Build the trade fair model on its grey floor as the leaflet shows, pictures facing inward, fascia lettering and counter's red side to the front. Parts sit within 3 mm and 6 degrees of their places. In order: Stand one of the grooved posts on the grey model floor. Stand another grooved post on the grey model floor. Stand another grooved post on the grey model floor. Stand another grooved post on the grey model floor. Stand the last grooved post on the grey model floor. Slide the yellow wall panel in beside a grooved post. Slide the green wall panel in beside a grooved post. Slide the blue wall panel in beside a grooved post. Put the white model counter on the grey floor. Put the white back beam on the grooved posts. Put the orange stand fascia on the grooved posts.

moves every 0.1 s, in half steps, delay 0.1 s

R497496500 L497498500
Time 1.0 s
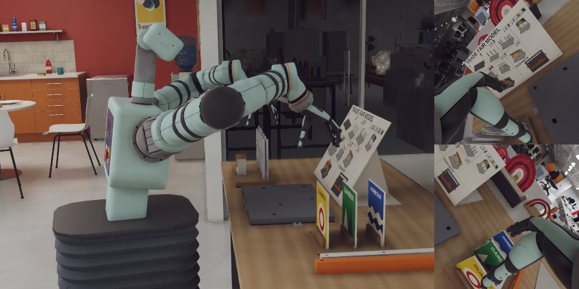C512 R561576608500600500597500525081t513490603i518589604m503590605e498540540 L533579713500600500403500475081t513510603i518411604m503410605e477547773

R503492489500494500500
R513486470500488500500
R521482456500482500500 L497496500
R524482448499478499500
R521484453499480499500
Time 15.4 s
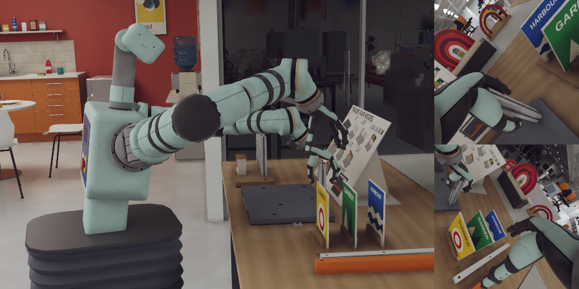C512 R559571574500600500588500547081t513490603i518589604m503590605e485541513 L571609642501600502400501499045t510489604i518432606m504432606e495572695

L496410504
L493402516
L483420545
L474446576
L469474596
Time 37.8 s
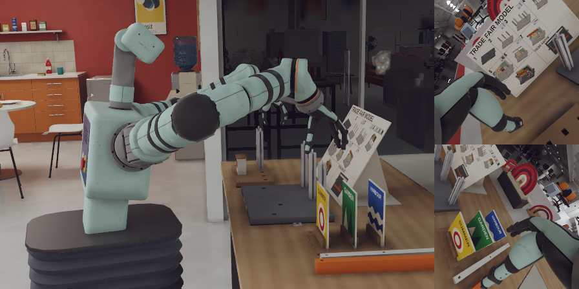C512 R559571574500600500588500547081t513490603i518589604m503590605e485541513 L545585762499600499400499498045t510489604i518432605m504432605e456571756

L455502588501498499500
L462518575
L472536557503498500500
L482556533
L491568511
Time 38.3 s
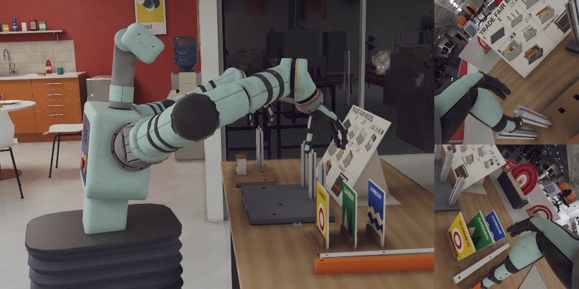C512 R559571574500600500588500547081t513490603i518589604m503590605e485541513 L536596780500600500400500497045t510489604i518432605m504432605e448574759

L496564501
L499554499
L499544499
L499534499
L496518499
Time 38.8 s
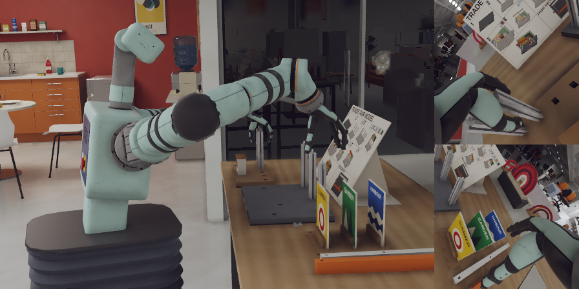C512 R559571574500600500588500547081t513490603i518589604m503590605e485541513 L536609780500600500400500497045t510489604i518432605m504432605e446581759

hold
L499496499
hold
Lt501493500i500506500m500506500
Lt502484501i500512501m500512501
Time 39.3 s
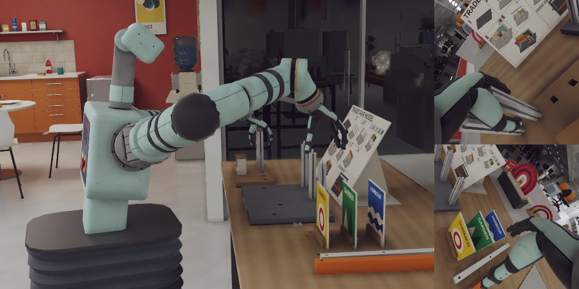C512 R559571574500600500588500547081t513490603i518589604m503590605e485541513 L536610780500600500400500497042t511488604i518433605m504433605e446582759

Li500512500m500512500
Li500510500m500509500
hold
Lm500503500
Lt501497498i500503499m500504499
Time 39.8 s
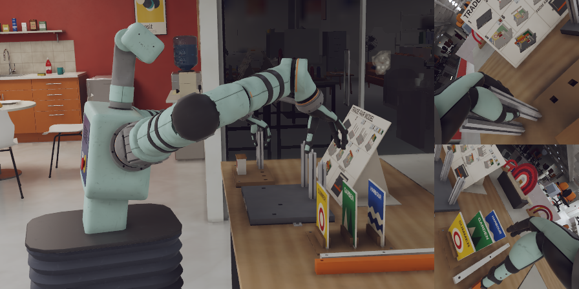C512 R559571574500600500588500547081t513490603i518589604m503590605e485541513 L536610780500600500400500497018t512475605i518445606m504445606e446582759

Lt501495498i500504499m499505499
Lt501493497i500505498m499506498
Lt501492497
Lt501490497m501504498
Lt501488497m501503498
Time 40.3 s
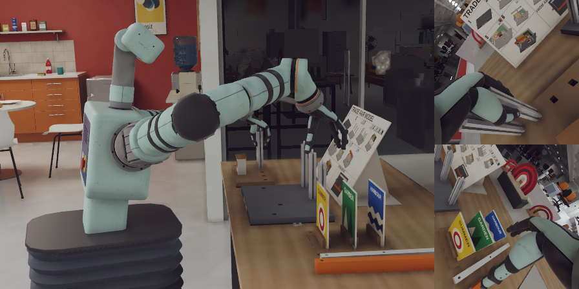C512 R559571574500600500588500547081t513490603i518589604m503590605e485541513 L536610780500600500400500497016t513475604i518447605m503448605e446582759

hold
hold
hold
L497496497
L499494496
hold
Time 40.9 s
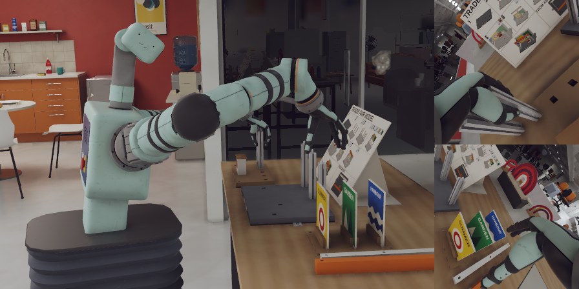C512 R559571574500600500588500547081t513490603i518589604m503590605e485541513 L536610780500600500400500497016t513474604i518446605m503446605e445582759

hold
hold
L499470496
L499446490
L499448467
L496462442
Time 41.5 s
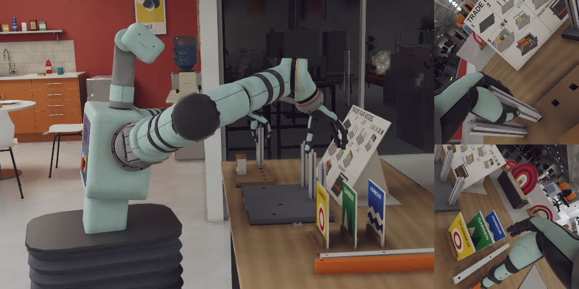C512 R559571574500600500588500547081t513490603i518589604m503590605e485541513 L537602777500600500400500497016t513474604i518446605m503446605e446578759

L497480418499500499500
L497494401
L497500395
L497500393
L497500393
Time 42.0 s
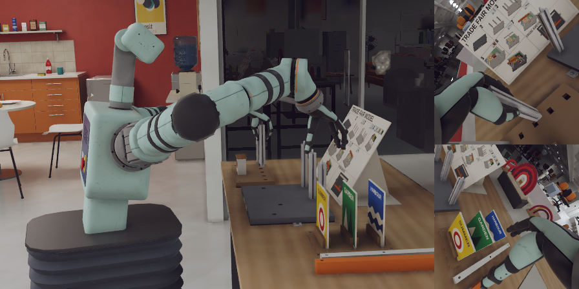C512 R559571574500600500588500547081t513490603i518589604m503590605e485541513 L536600754500600501400500496016t513474604i518446605m503446605e443578760

L497500393
L497500393
L497498395
L497498395e544510479
L497500395
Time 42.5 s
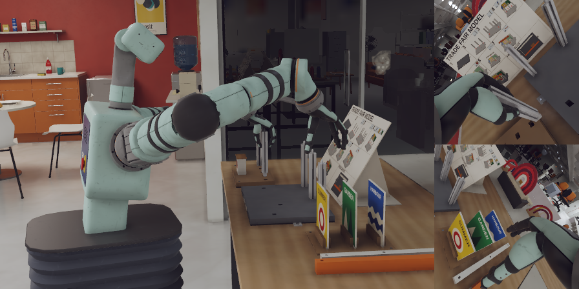C512 R559571574500600500588500547081t513490603i518589604m503590605e485541513 L536601724500600500400500496016t513474604i518446605m503446605e451579757

L497500395
L497498395
L497498395
L497498395
L497498395
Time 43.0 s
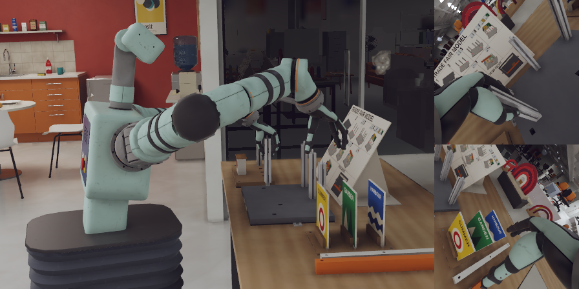C512 R559571574500600500588500547081t513490603i518589604m503590605e485541513 L536602692500600500400500496016t513474604i518446605m503446605e467579747

L497498395e561500442
L496498397
L496498397
L496498397
L496500397
